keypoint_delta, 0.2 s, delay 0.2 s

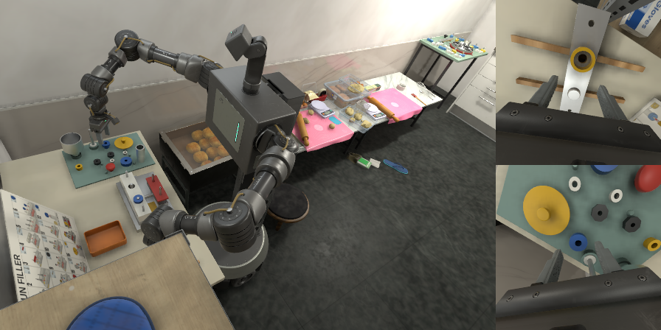R -514 1043 1096, 0 100 0, -12 0 -99, 58. L -124 1050 475, 0 100 0, -69 0 -73, 72. Base. Camera 1118, 12 71 70, 99 -17 0

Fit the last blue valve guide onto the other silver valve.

R501503499499500501500501501 L500500500 B500500500
